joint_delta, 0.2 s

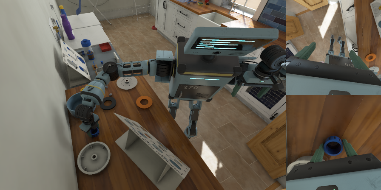R joints 118 83 -109 73 -86 80 -77, 408 -663 20, 1 1 -100, -92 40 -1, 59. L joints 149 38 -82 113 132 -105 83, 320 147 345, 0 0 -100, 0 -100 0, 110. Torso joints 458. Base. Camera 845 -301 868, -67 -7 -73, -9 100 -1

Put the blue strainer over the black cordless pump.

R500500500500500500500486 B500500500
